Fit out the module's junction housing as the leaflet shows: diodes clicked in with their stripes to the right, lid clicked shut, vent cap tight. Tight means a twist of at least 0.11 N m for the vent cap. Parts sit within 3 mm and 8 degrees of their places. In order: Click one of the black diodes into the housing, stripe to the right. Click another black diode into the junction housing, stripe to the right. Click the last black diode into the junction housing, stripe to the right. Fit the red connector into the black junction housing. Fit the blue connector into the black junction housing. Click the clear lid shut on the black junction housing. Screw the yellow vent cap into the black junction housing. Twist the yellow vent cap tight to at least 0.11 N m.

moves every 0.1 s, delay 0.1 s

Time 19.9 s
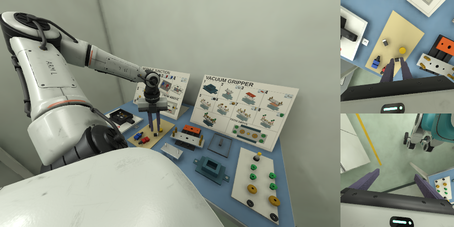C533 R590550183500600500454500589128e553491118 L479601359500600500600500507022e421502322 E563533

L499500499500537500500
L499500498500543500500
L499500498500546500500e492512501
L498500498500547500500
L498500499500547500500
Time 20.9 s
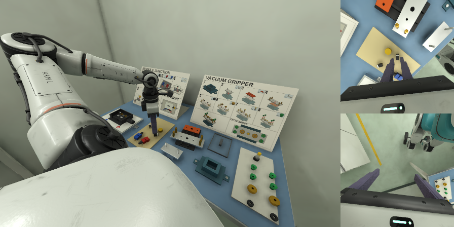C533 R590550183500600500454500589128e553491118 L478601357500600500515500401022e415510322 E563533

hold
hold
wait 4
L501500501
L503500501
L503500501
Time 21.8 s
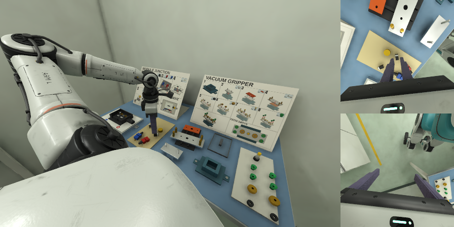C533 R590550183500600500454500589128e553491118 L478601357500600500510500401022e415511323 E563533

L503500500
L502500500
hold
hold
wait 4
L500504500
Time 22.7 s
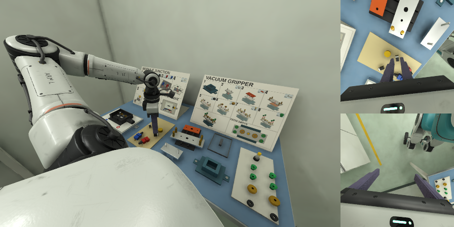C533 R590550183500600500454500589128e553491118 L479601357500600500510500401022e415511324 E563533

L500509500
L500513500
L500515500
L500513500
L500509500500500500478
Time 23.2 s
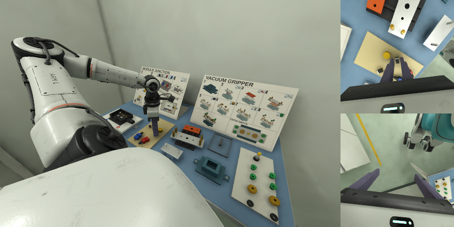C533 R590550183500600500454500589128e553491118 L479607357500600500510500401022e416512326 E563533

L500504500
hold
hold
hold
hold
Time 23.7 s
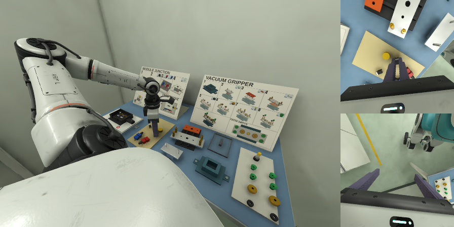C533 R590550183500600500454500589128e553491118 L479608357500600500510500401011e417513326 E563533

hold
hold
L500496500
L500490500
L500481500
L500474500
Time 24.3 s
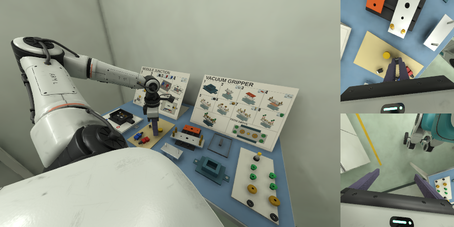C533 R590550183500600500454500589128e553491118 L479605357501600500510500401011e416512325 E563533

L495473503500501501500e494498492
L488476509500504501500
L476483519500509500500
L464491526499513500500
L455497532500515500500
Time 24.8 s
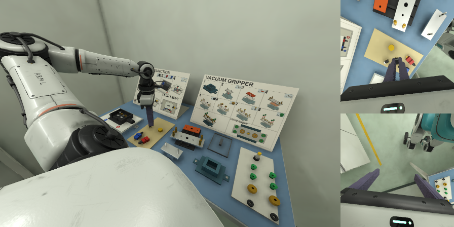C533 R590550183500600500454500589128e553491118 L469593365500600500498500400011e411510319 E563533

L451499536500517500500
L449500537501518501500
L449500537501518501500
L449500537501518501500
L450501537501518501500
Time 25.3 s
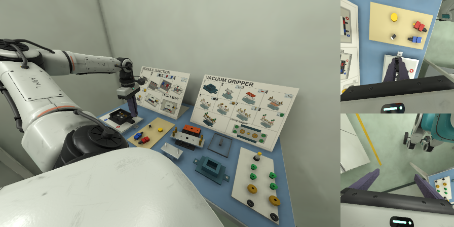C533 R590550183500600500454500589128e553491118 L445592382501600499469500405011e408513317 E563533

L453503535501517501500
L458505532501515502500
L469509523501511502500
L481514514501507501500
L492513508
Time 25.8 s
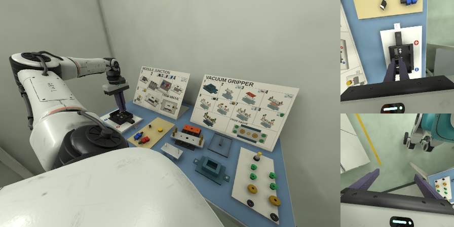C533 R590550183500600500454500589128e553491118 L422596398501600500445500417011e411521324 E563533

L498509503
L500505500
L501502500
hold
hold
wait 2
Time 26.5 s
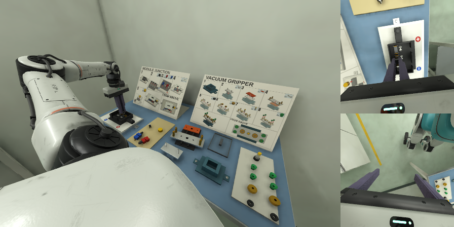C533 R590550183500600500454500589128e553491118 L422599399500600500444500417011e411522325 E563533

hold
L500502500
L499504500
L500505500
L500505500
L500506500
L500506500
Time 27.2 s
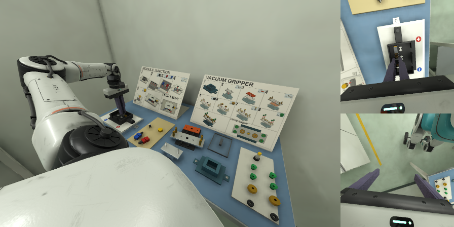C533 R590550183500600500454500589128e553491118 L422601399500600500444500417011e411522325 E563533

L500505500
L500505500
hold
hold
hold
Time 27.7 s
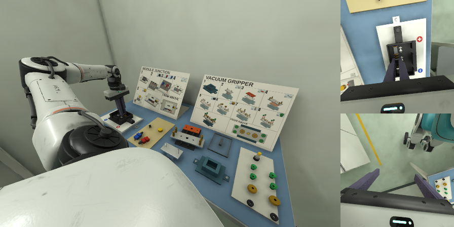C533 R590550183500600500454500589128e553491118 L422603399500600500445500417011e411523325 E563533

L500506500
L500509500
L500512500
L500515500
hold
L500515500498501500500
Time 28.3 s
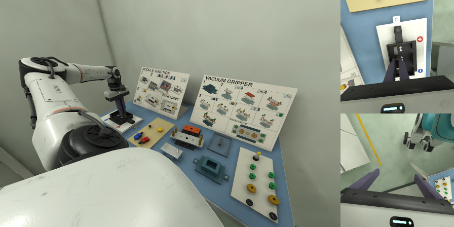C533 R590551183500600501454499589128e553491119 L422604400500600502445502417011e411523326 E563533

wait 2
L500509500
L500503500
L500500500
L500498500
L500497500
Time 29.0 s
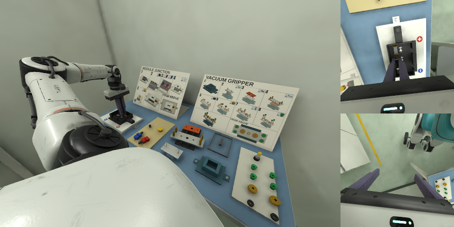C533 R590550183500600500454500589128e553491118 L422603399500600500444500417011e411523325 E563533

hold
hold
L500497500e498503500
L500495500
L500494500
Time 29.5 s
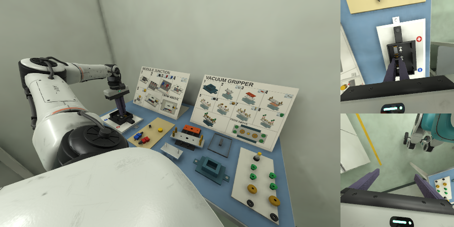C533 R590550183500600500454500589128e553491118 L422602399500600500444500417011e411523325 E563533

L499495500
L499500500
L500506500
L501508500
L501507500
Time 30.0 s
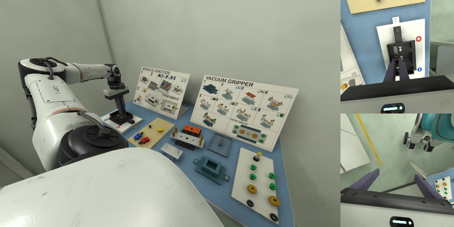C533 R590550183500600500454500589128e553491118 L422603399500600500444500417011e411524325 E563533

L500504500
hold
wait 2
L500505500
L500509500
L500512500
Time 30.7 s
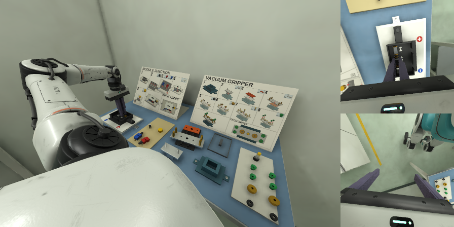C533 R590551183500600500454500589128e553491118 L422604399500600501444501417011e411524326 E563533

L500515500
hold
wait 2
L500516500
L500517500
hold
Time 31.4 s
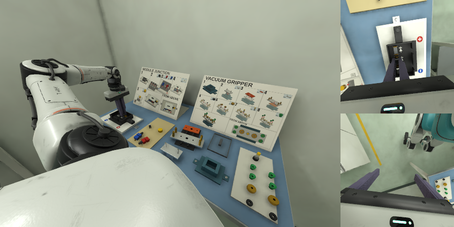C533 R590551183500600501454499589128e553491119 L422604400501600501444502417011e410524326 E563533

hold
L500510500
L500503500
L500500500
L500498500
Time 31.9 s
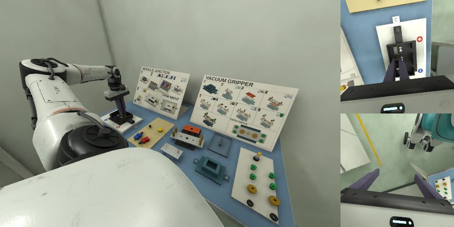C533 R590550183500600500454500589128e553491118 L422604399500600500444500417011e411524325 E563533

L500497500
hold
hold
L500498500
L500500500500500500510
L500500500500500500507
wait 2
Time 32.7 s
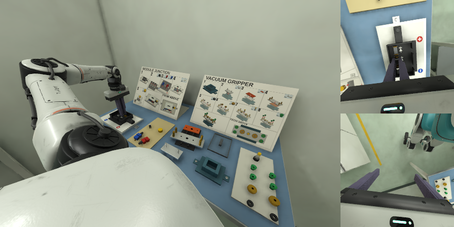C533 R590550183500600500454500589128e553491118 L422604399500600500444500417011e411524325 E563533

hold
hold
hold
hold
hold
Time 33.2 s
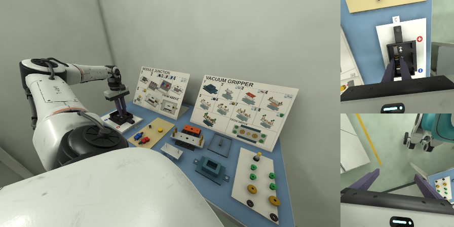C533 R590550183500600500454500589128e553491118 L422604399500600500444500417018e411524325 E563533

hold
L500497500
L500493500
L500486500
L500482499500499500504
L504481498500493500500
L510485495500485500500
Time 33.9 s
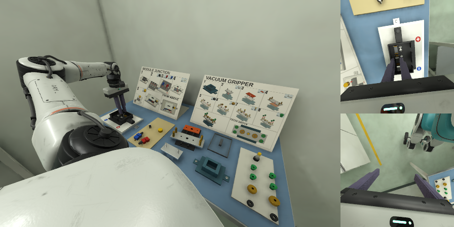C533 R590550183500600500454500589128e553491118 L422598399500600500445500417018e411522325 E563533

L519491490500472500500
L526496486500460500500e499491495
L531498484500454500500
L532499484500451499500
L533500483500449499500
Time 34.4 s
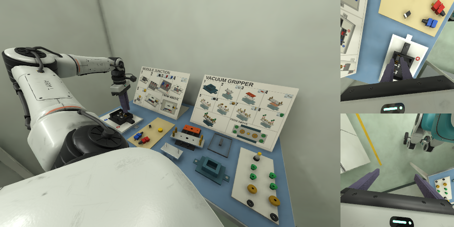C533 R590550183500600500454500589128e553491118 L435593392499600501508501400022e411515321 E563533

L533500483500449499500
L533500483499449499500
L532500483499449499500
L532501483500450499500e508488501
L533501483500450499500e509488501
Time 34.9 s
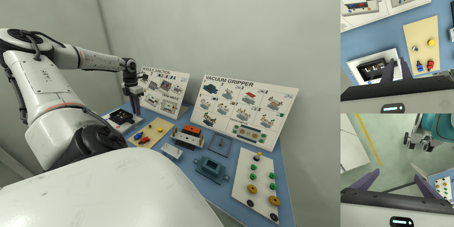C533 R590550183500600500454500589128e553491118 L451593384500600500581500441022e415508321 E563533

L531501484500451500500e512487502
L529503485500455500500
L522510489500466499500
L514516493500478499500
L507516497500489499500
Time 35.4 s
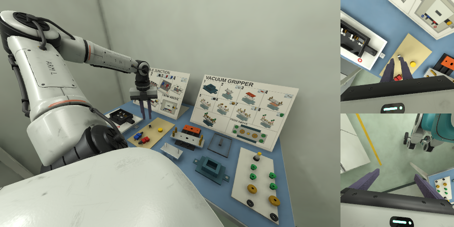C533 R590550183500600500454500589128e553491118 L467597376500600500597500523022e422501323 E563533

L502512499
L500506500
L500502500
hold
hold
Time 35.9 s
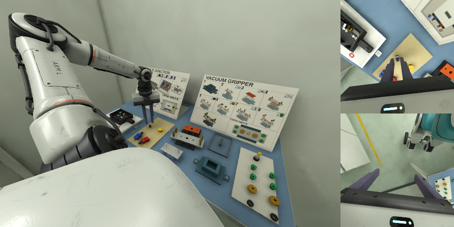C533 R590550183500600500454500589128e553491118 L468601375500600500596500529022e422502324 E563533

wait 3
L500504500500499500500
L500509501500498500500
L500514500
L500515500
L500512500
